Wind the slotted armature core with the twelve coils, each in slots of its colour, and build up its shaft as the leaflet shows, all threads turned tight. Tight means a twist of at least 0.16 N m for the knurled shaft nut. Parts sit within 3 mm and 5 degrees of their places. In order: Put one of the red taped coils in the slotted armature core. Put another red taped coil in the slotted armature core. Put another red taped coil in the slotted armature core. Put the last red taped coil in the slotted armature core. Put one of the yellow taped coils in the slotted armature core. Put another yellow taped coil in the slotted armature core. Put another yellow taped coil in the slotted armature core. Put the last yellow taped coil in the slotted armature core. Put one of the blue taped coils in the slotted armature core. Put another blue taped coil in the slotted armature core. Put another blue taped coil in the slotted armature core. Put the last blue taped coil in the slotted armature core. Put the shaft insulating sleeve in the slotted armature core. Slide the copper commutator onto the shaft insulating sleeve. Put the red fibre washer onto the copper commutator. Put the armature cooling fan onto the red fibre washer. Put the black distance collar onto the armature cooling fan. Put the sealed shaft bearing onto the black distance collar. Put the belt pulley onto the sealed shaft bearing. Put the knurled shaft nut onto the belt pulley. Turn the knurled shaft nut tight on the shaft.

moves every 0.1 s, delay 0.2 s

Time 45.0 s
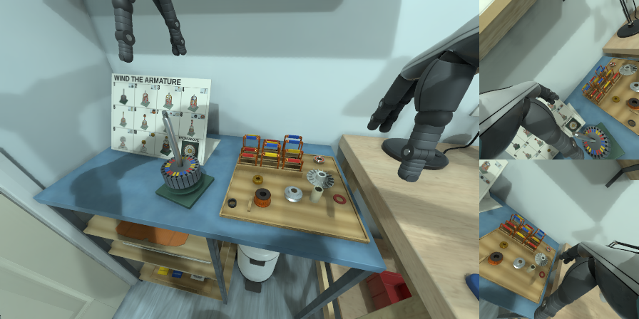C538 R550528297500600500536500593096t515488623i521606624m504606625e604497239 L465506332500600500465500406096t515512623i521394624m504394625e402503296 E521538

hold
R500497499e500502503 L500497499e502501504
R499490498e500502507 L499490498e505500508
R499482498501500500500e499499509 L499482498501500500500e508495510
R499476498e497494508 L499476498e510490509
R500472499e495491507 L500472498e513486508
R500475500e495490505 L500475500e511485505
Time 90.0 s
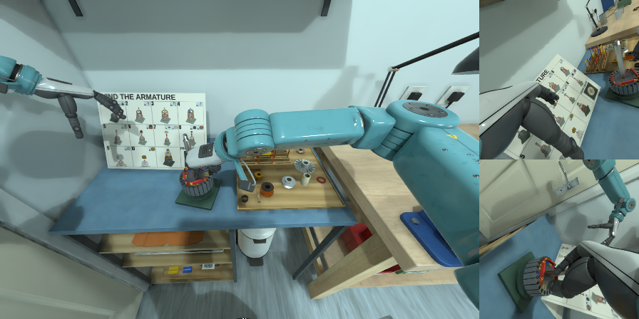C542 R477583331492590542401488508005t515532624i516561625m506543574e576540315 L399559354515599498443507418096t515512623i521394624m504394625e393535272 E488542

R519489537505530502500
R518489539505530501500e488494502
R517489539505530500500e484492503
R517489539505531500500e480493504
R518490540505531500500e477495504
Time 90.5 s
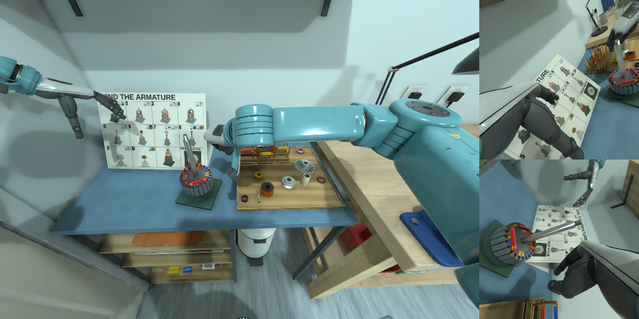C542 R489577350513587547419482555005t515532624i516561625m506543574e577540315 L399560355515599498444507418096t515512623i521394624m504394625e393535272 E488542

R517489540505531499500e474494503
R516490538505530498500e471494502
R515494535505528498500
R512504530504525497500
R509513522503522497500
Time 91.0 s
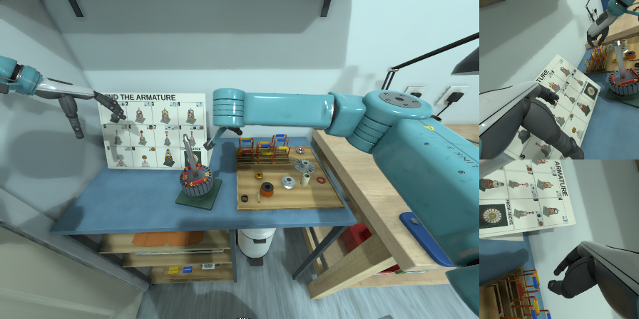C542 R499571370538583540460476588005t515532624i516561625m506543574e564537317 L399560355515599498444507418096t515512623i521394624m504394625e393535272 E488542

R505523513503517498500
R501530506502514498500
R500531502502511498500
R499527501502509499500
R499520500501506500500
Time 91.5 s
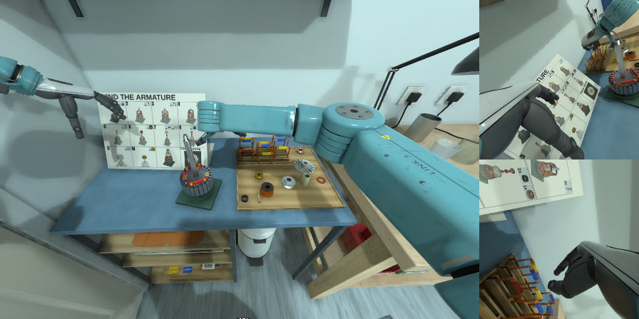C542 R503581378553580528491472596005t515532624i516561625m506543574e549542316 L399560355515599498444506418096t515512623i521394624m504394625e393535272 E488542

R499512500500503500500
R500506500
R500503500500501499500
hold
R499500500500500500500
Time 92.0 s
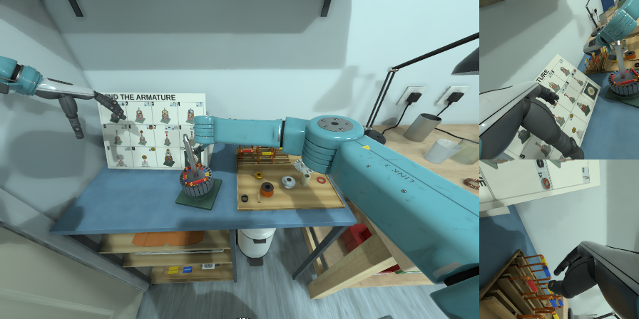C542 R503588378556579525499471596005t515532624i516561625m506543574e544548315 L399560355515599498444506418096t515512623i521394624m504394625e393535272 E488542

hold
hold
R500503500
R500506500
R500511500e500502500
R501515500
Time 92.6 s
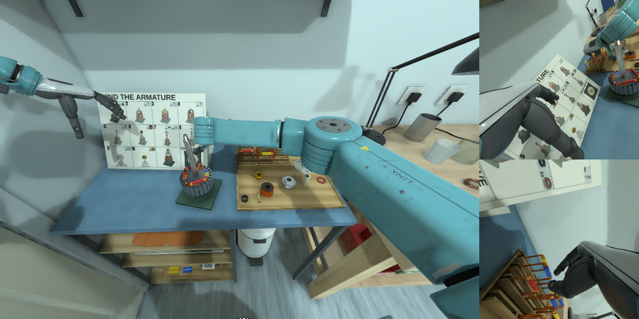C542 R503589378556579524499471596005t515532624i516561625m506543574e543548315 L399560355515599498444507418096t515512623i521394624m504394625e393535272 E488542

R501517500
R501517500
R500517500
R500516500t500502500i500498500
R500513499t500504500i500496500
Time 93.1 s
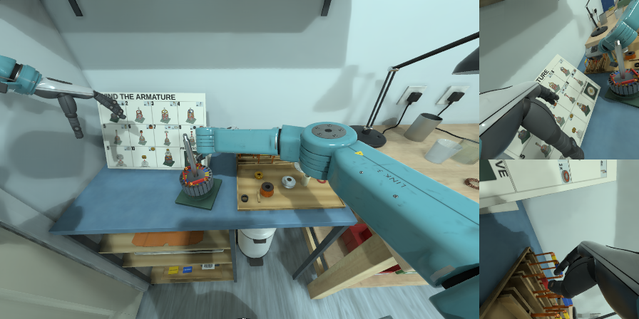C542 R503597378556579524499471596005t515532624i516561625m506543574e543551315 L399559354515599498443507418096t515512623i521394624m504394625e393535272 E488542

R500508500i500495500
R500504500t500504500i500495500
Rt500504500i501495500
Ri501495500
Ri501497500
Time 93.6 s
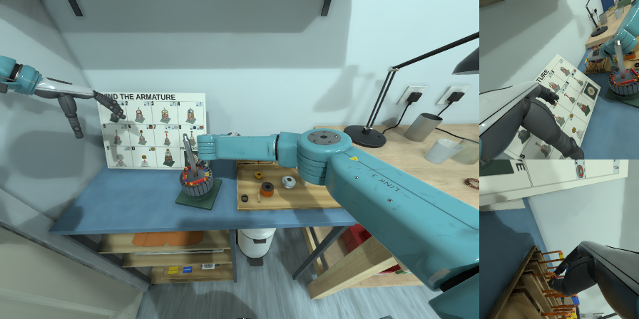C542 R503602378556579524499471596000t515537624i516556626m506543574e542554314 L399559354515599498444507418096t515512623i521394624m504394625e393535272 E488542

R500498500t500503499i500496498
R500495500t501507498i501492497m500500497
R500490500t501510496i501490495
R500486500i502490496m500500497
R501482500t501510496m500500497
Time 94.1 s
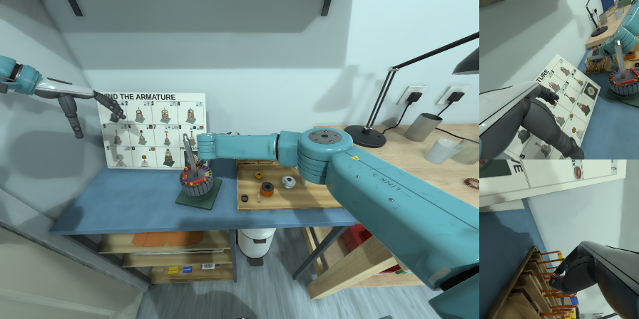C542 R503600378556579524499471596000t515538624i516554625m506543573e542554314 L399559354515599498444506418096t515512623i521394624m504394625e393535272 E488542

R500480500t501510497m500500497
R500482500m500500497
R500487500i501490497m500500497e501490501
R500493500
Rm500500497
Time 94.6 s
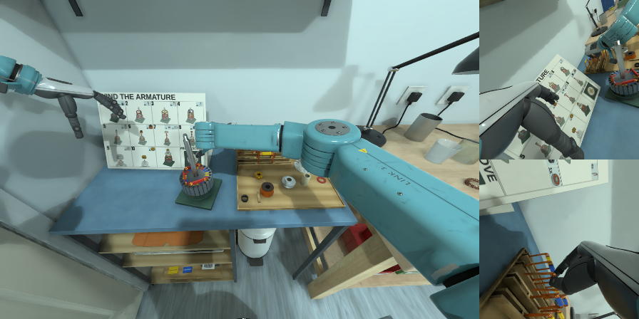C542 R503591378556579524499471596000t515539624i517553625m506543568e543549315 L399559354515599498443507418096t515512623i521394624m504394625e393535272 E488542

hold
Rm500500497
hold
R500497500500498500500t501509497i501491496m500501498
R500493499500496500500t501508498i501491497
R499489497500492500500i501492497m500501499
R499486493499486500500
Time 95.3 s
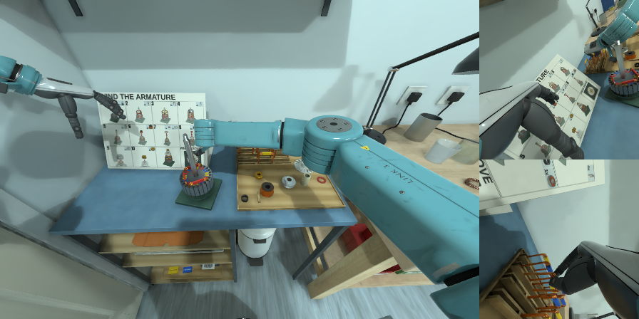C542 R503590378556579525498471596000t515538624i516553626m506544563e544547315 L399560354515599498444507418096t515512623i521394624m504394625e393535272 E488542

R498485490499479499500
R498485488499474499500t501508497i501493497
R498486487499471499500e543486500
R499486487499470498500
R499487486499469498500
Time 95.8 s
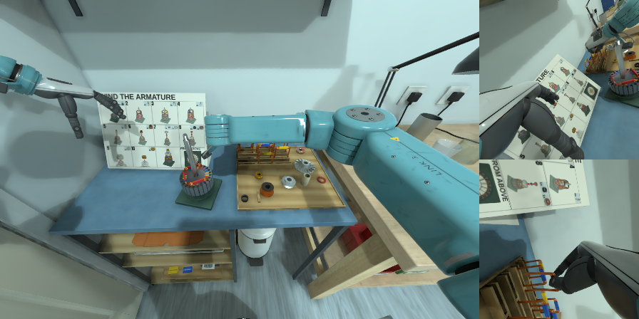C542 R502583374547579540469472591000t515538624i516553625m506545563e558543317 L399559354515599498443507418096t515512623i521394624m504394625e393535272 E488542

R498487487499469499500
R498487488499469499500
R499487488499469498500e538488488
R498487487499469498500
R496489487499470498500
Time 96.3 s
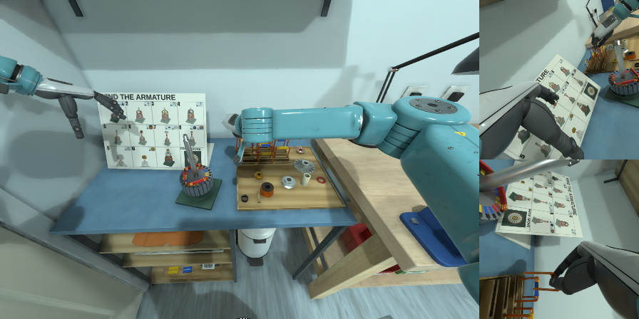C542 R500576368521578559425474560000t515539624i516553625m506545563e580538314 L399560354515599498444507418096t515512623i521394624m504394625e393535272 E488542

R492493485500471499500
R488496484500473499500
R483501481500475499500
R478505479500477500500e495491501
R475509477500478500500e490489503
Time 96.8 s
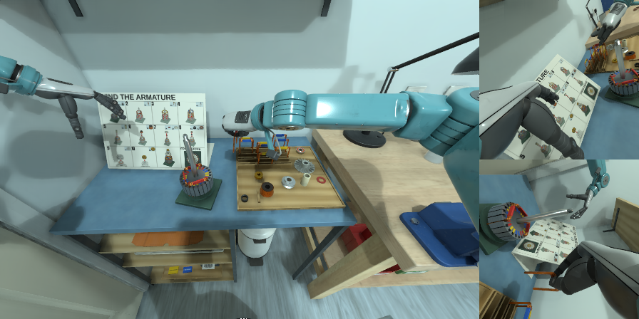C542 R495571360491578562403478513000t515539624i516553625m506545563e593533309 L399560354515599498443507418096t515512623i521394624m504394625e393535272 E488542

R474510476500479499500
R475510477501481499500
R476510478501482499500
R480510481501485500500
R484508486500489500500
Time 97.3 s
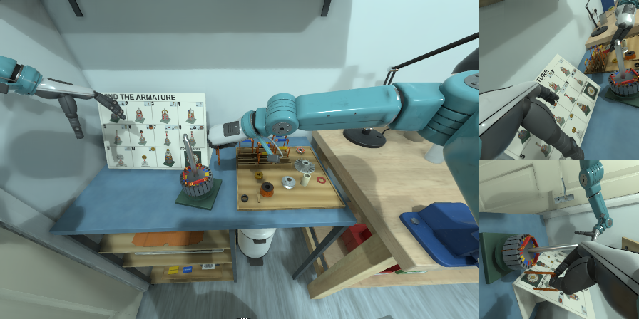C542 R482575348468577555406479475000t515539624i516553625m506545563e587527311 L399560354515599498444506418096t515512623i521394624m504394625e393535272 E488542

R490507491500493500500
R495504495
R498502498500499500500
hold
R500501500
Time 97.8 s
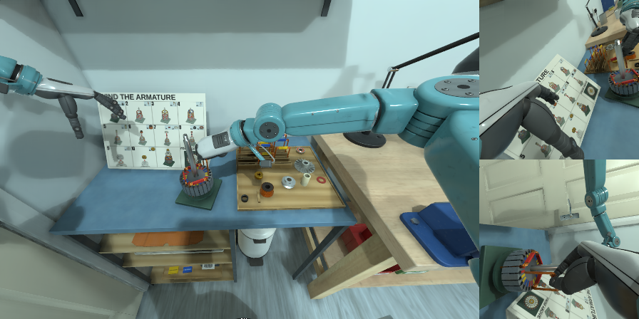C542 R474579341459577549411480458000t515539624i516553625m506545563e582530313 L399560354515599498444506418096t515512623i521394624m504394625e393535272 E488542

hold
hold
hold
R500501499502501498500
R500502499503501496500e494484499
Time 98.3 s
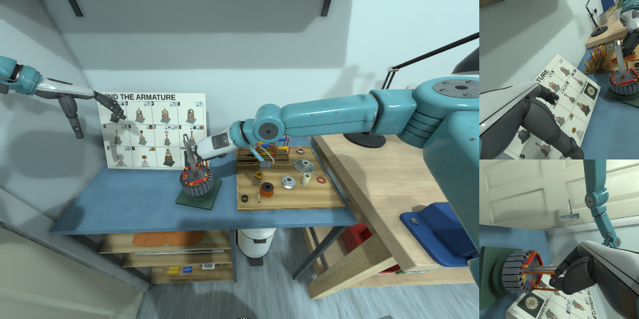C542 R474580341459577549412480458000t515539624i516553625m506545563e582531313 L399560354515599498444507418096t515512623i521394624m504394625e393535272 E488542

R499501499
R500502500501500499500
R501504500
R500505500
R500505500
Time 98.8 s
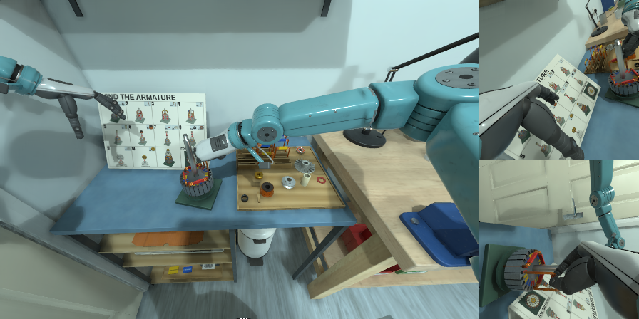C542 R474581341462577552411484458000t515539624i516553625m506545563e580527313 L399560354515599498444507418096t515512623i521394624m504394625e393535272 E488542

R500505500
hold
hold
hold
R500504500
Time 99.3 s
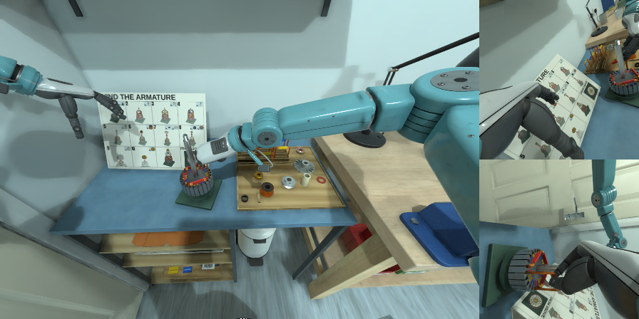C542 R474583340462577552411484458000t515539624i516553625m506545563e580528313 L399560354515599498443506418096t515512623i521394624m504394625e393535272 E488542

R500509500
R500516500
R500521500e495510503
R500522500
R500518500
R500513500
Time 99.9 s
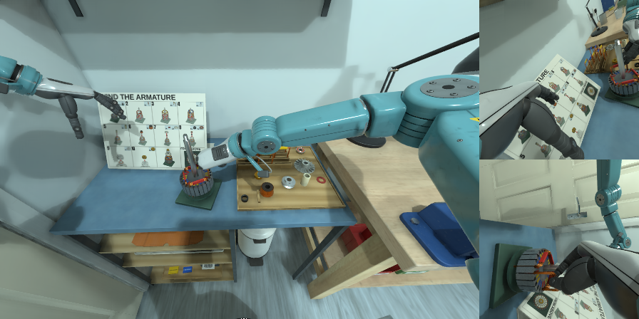C542 R474589340462577552411484458000t515539624i516553625m506545563e579531314 L399560354515599498443506418096t515512623i521394624m504394625e393535272 E488542

R500507500
R500503500
hold
hold
hold
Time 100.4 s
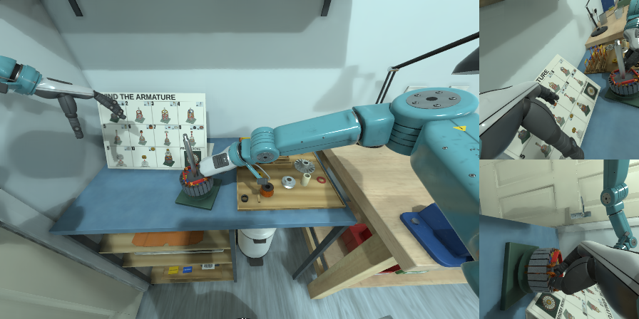C542 R474595340462577552411484458000t515539624i516553625m506545563e579535314 L399560354515599498443507418096t515512623i521394624m504394625e393535272 E488542

Rt501504499i501497499
Rt500499500i500499500
Ri500501500
Rt500498500i500501500
Rt500498500i500502500
Rt500497500i499503500
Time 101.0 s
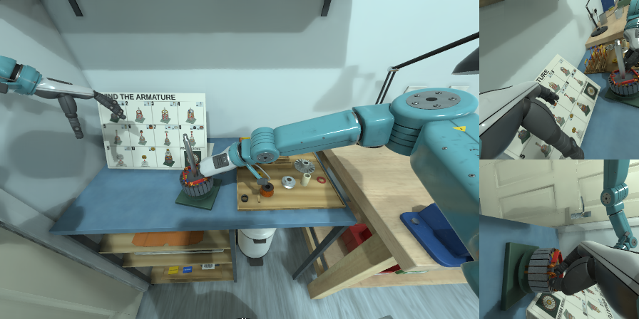C542 R474595340462577552411484458000t515537624i516555626m506545563e579535314 L399560354515599498444507418096t515512623i521394624m504394625e393535272 E488542

Rt500496500i499504500
hold
hold
R500500500
R500499500t500501500i500502500m500500502
